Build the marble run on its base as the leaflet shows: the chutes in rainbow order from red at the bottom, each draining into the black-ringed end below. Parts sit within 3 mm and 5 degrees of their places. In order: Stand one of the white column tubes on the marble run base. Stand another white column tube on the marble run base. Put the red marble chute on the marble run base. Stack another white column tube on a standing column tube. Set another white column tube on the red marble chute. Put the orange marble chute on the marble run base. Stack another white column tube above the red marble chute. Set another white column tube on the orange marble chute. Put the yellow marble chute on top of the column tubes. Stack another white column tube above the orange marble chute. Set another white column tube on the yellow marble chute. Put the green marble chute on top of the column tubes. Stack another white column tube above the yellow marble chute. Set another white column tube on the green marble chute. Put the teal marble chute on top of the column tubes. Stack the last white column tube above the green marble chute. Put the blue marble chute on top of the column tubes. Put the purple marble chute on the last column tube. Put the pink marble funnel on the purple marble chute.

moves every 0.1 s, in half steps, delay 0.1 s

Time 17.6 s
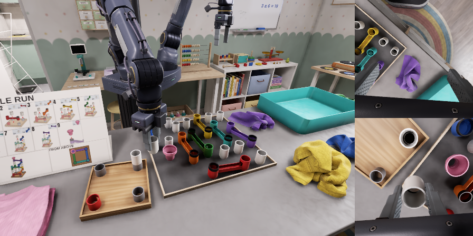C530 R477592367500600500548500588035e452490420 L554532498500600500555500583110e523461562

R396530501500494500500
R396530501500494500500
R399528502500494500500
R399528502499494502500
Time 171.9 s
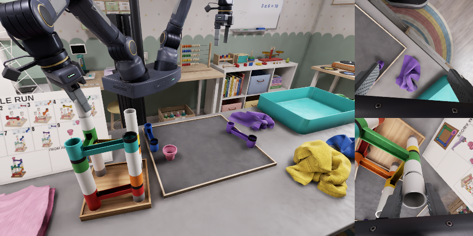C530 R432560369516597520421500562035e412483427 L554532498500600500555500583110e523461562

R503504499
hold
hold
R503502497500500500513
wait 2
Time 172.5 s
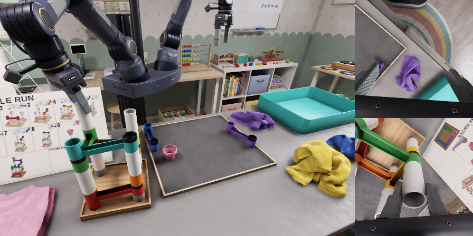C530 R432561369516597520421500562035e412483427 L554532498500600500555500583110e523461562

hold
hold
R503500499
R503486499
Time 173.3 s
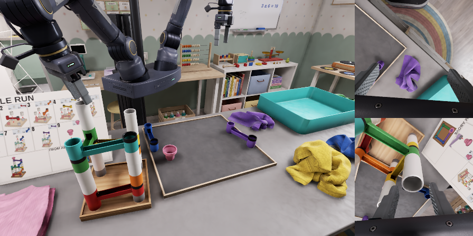C530 R434550372515597520419500559048e413478431 L554532498500600500555500583110e523461562

R544528548494472504500
R549562552494466504500
R549570552492466504500
R549570552490464503500
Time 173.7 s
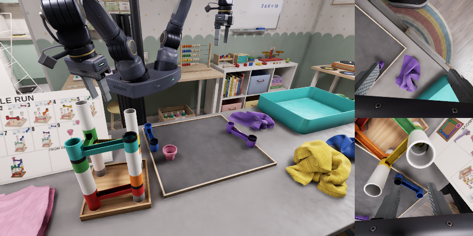C530 R442558381508598518409500541038e415475435 L554532498500600500555500583110e523461562

R549568552490464503500
R551568552490464503500
R551570552491464501500
R549568552491464501500
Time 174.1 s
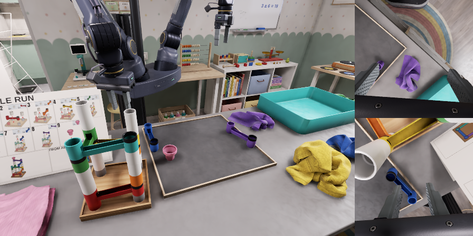C530 R452573393502599512401500515038e417474436 L554532498500600500555500583110e523461562

R551570552491464501500
R552568551492464499500
R554570551492464499500e503502497
R551572548492466499500
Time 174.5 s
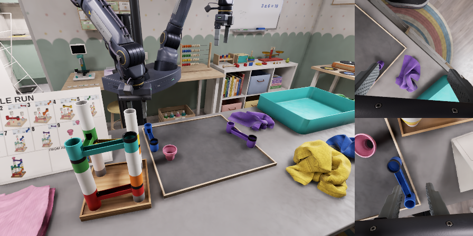C530 R463588405499600505401500487038e421476431 L554532498500600500555500583110e523461562

R546578544492470497500
R537576534495478496500
R519564518497490497500
R509544505
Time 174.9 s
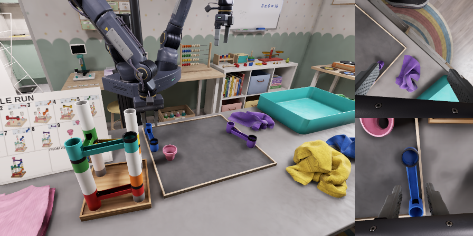C530 R471604414500600500405500468038e429484422 L554532498500600500555500583110e523461562

R504522499500500500500
hold
hold
R499518504
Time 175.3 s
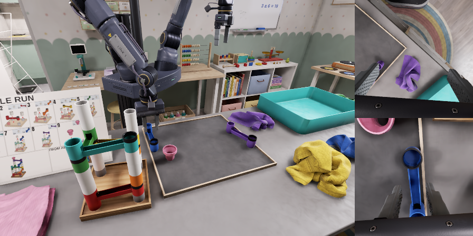C530 R471608414500600500405500467038e431488419 L554532498500600500555500583110e523461562

R497534509
R500544506
R501550503
R503546499
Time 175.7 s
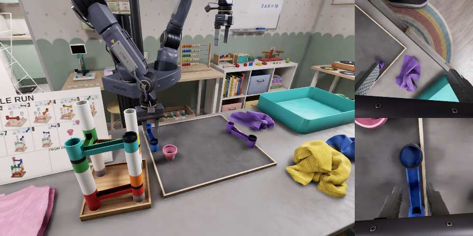C530 R471615416500600500405500467038e434491417 L554532498500600500555500583110e523461562

R503538497
R501524496
R501514496
hold
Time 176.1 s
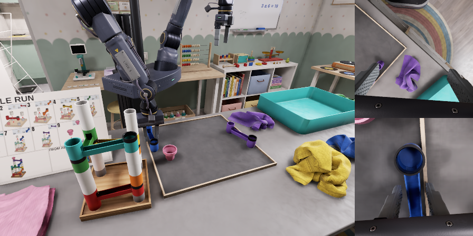C530 R470622416500600500405500467038e438497413 L554532498500600500555500583110e523461562

hold
R502502494499500502478
hold
R503502497
R503502497
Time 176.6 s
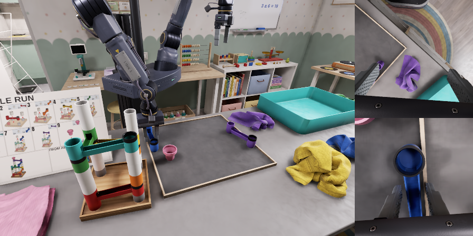C530 R470623416500600500405500468034e438497413 L554532498500600500555500583110e523461562

hold
hold
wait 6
R501476496
R501446496
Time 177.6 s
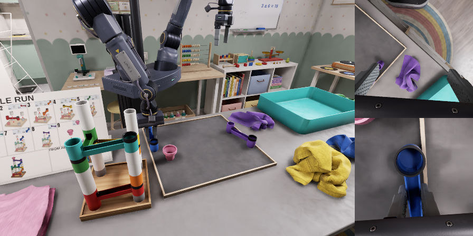C530 R470622416500600500405500467020e438497413 L554532498500600500555500583110e523461562

R502418494
R503408492500502500500
R501422490500510500500
R501446485502522501500
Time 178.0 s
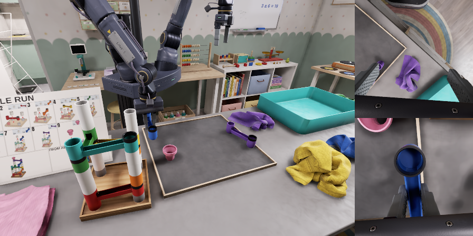C530 R470604415500600499405500469020e431485421 L554532498500600500555500583110e523461562

R502464484502530501500
R504472484500536500500
R504478484500536500500
R502478482500536500500
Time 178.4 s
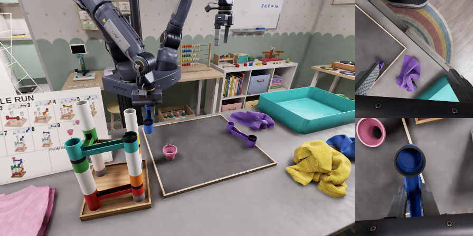C530 R470595412500600500400500492020e428479427 L554532498500600500555500583110e523461562

R500478481500538500500
R501480479500536500500
R503480480500536500500
R502480482500536500500
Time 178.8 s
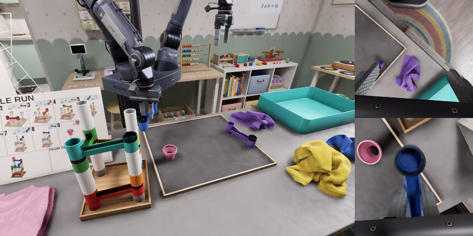C530 R469590408500600500402500520020e427476430 L554532498500600500555500583110e523461562

R502478482500538500500
R502478482500536500500
R503480480500536500500
R501480479500536500500
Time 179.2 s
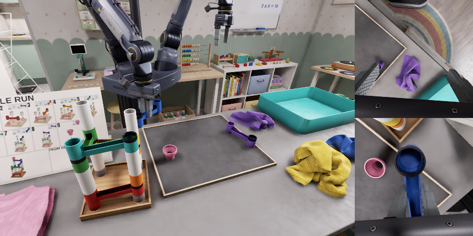C530 R469584404500600500413500550020e427474433 L554532498500600500555500583110e523461562

R501478479500536500500
R500478481502538501500
R502480482502536501500
R503480480500536500500
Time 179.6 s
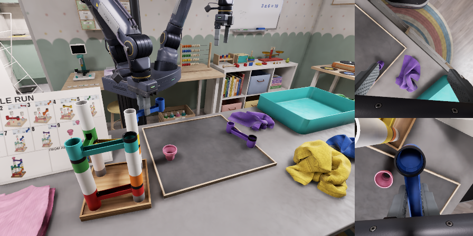C530 R469580400500600500428500570020e427473434 L554532498500600500555500583110e523461562

R503478480499536502500
R500478481499538502500e476476536
R502480482500536500500
R501480479500536500500
